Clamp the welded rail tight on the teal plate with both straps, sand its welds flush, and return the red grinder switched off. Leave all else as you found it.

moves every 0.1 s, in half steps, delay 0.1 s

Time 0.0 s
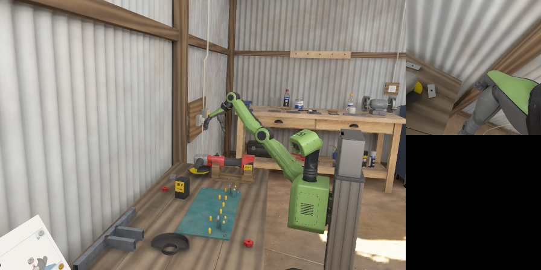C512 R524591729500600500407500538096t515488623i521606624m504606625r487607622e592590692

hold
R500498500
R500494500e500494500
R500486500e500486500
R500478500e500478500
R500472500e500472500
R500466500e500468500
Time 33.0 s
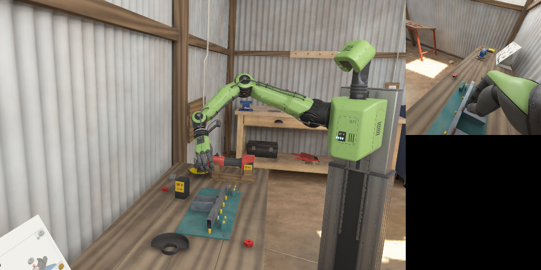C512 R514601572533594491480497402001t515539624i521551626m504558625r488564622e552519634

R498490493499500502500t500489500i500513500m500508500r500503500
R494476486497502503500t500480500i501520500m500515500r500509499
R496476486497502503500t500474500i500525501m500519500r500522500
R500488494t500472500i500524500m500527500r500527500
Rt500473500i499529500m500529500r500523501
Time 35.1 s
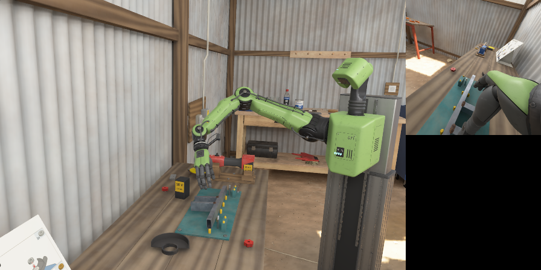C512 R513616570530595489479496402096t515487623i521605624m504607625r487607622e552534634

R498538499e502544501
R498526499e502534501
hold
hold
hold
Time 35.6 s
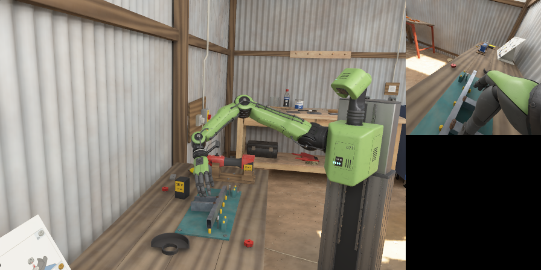C512 R512623570531595489479496402096t515487623i521605624m504607625r487607622e552544634

hold
hold
R501522498500502506500
R503542497503502511500
R502550499504502514500
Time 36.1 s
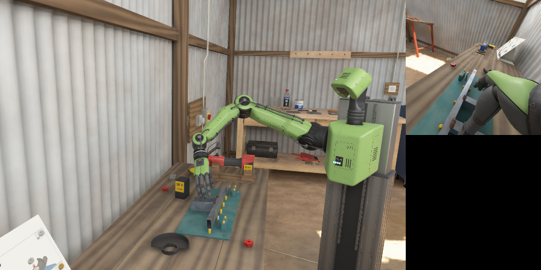C512 R513626570528595489478495402096t515487623i521605624m504607625r487607622e552544634

R502548499504502514500
R504542499503502511500
R504534501503502511500
R502520501
R500508500
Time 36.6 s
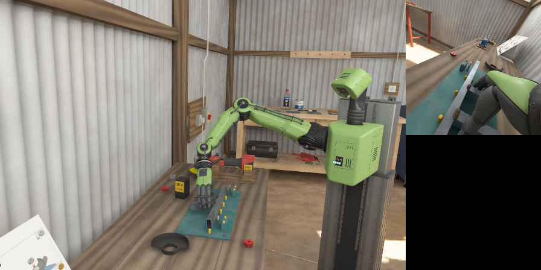C512 R513637570518598492478496403096t515487623i521605624m504607625r487607622e551547634

hold
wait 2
Rt500505501i500495501m500494500r500495500
hold
Rt500506501i500493500m500494500r500495500
Rt500507501i500495500m500494501r500495500
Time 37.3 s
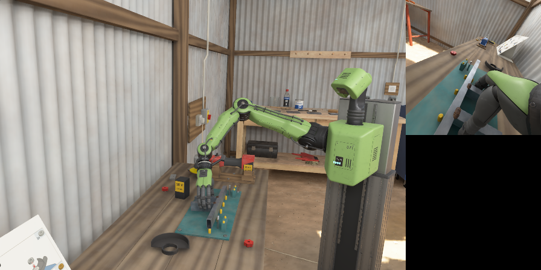C512 R513638570517598492477496403094t515492624i521600625m504601625r487602622e551547634

Rt500507500i500495500m500494500r500495500
Rt499503500i500494500m500495500r500495500
Rt499500500i500499500m500495500r500495500
Rt500508501i500496500m500498500r500494500
Rt501522502i500490501m500496500
Rt501534500i499483501m500493500
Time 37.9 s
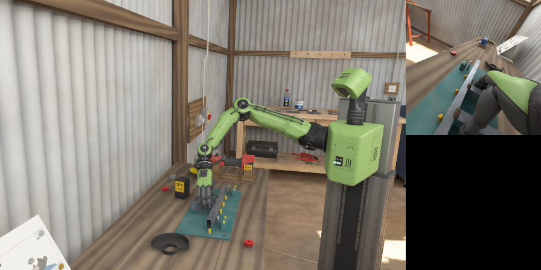C512 R513638570517598492477496403085t515496624i521595625m504595625r487595622e551547634

Rt501535499i499483501m500492500r500496500
Rt501535499i499481501m500490500r500495500
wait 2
Rr501494501
R501498498
R501488498e500488500
R500472500e500472500
R498458499e501458498
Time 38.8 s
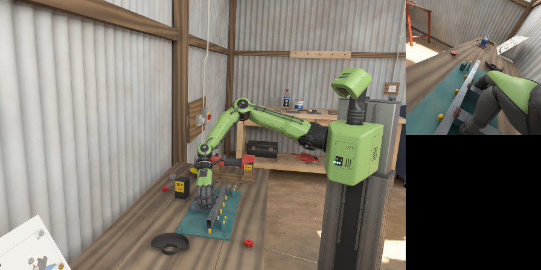C512 R513637570518598492478496403082t515498625i521595625m504595625r488595622e551547634

R500456500e501456498
R502464499e501466498
R502478499e500482500
R500490500
hold
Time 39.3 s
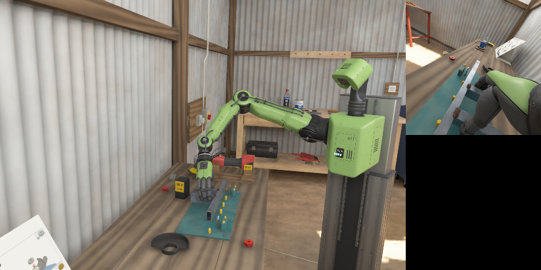C512 R513629570517598492477496403082t516498625i521595625m503595625r488595622e551538634

hold
hold
R503498505502498494500
R506502510505498491500
R506512508505498495500
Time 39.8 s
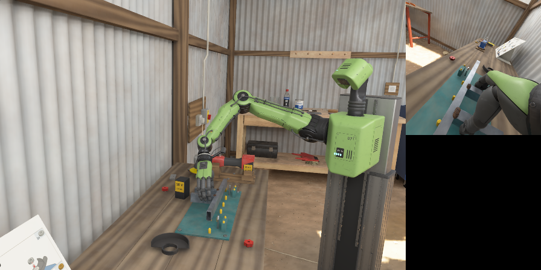C512 R513629571518598493478497403082t516498625i521595625m503595625r488595622e551538634

R505518505503500503500m501490500r500495500
R504510501
R502500501
hold
hold
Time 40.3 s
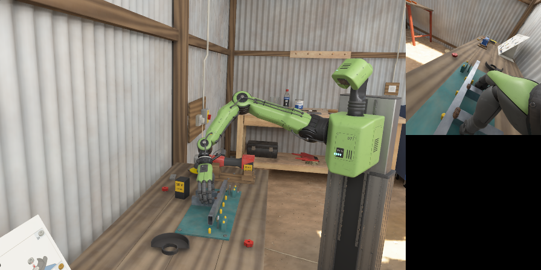C512 R514633572519598495478499402082t516498625i521595625m504595625r487595621e550539633

hold
R501498498502500501500
R501502498501500502500
R502506499501500502500t500534499i500481501r500494501
R502508499501500502500
R502508499501502504500
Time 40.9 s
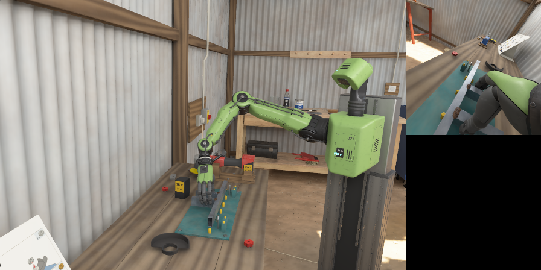C512 R514634572518598496478500402082t516498625i521595625m504595625r487595621e550539633

R501506498501500504500
R501506498503500505500
R502506499503500505500
R502506499501500504500
R502506501501502504500
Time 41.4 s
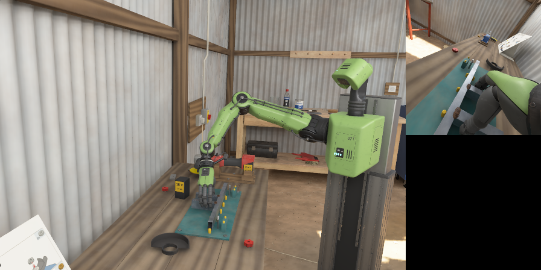C512 R514637572513599498478501403082t515498625i521595626m504595626r487595622e550540632

R502508501500502506500
R502504499501500504500
hold
Rr500495500
hold
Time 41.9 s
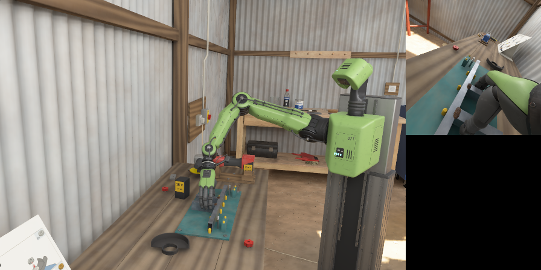C512 R514639572510600498477500403082t515498624i521595626m504595626r487595622e550540633

hold
R500502500502500501500t501524501i500487501m500493500r500496500
Rt500507501i500496501m500498500r500499500
Rt500499500i500501500m500501500r500501500
Rt500498500i500502500m500502500r500502500
Rt500497500i500503500m500503500r500503500
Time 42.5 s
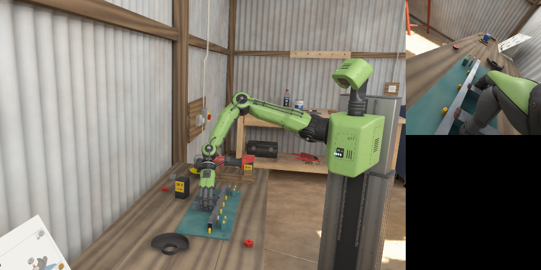C512 R514639572509600499477501403086t515496624i521596626m504597626r487597621e550541633

R501500498t500497500i500501501m500505500r500505500
Rt501493499i500505500m500509500r500509500
Ri500506499
Ri500506498
hold
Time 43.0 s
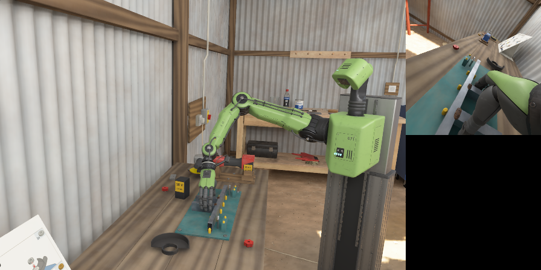C512 R514639572509600499477501403096t515488623i521603625m503606626r487606622e550540632

R500496500499500498500
R498476499496498491500i500503499
R493454502492496483500i500504499
R487432509490494476500
R481422522490492476500
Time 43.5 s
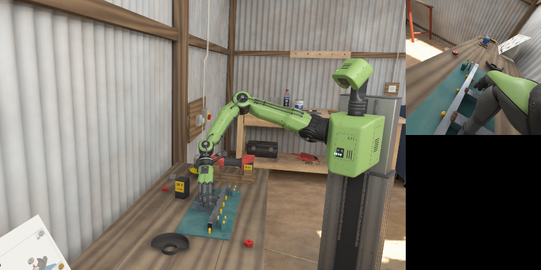C512 R514633572518598495479499402096t515488623i521605625m504606626r487606622e550540633

R472426540492486485500
R468438555491484495500
R473454553492486498500
R483466539496490499500
R493482519
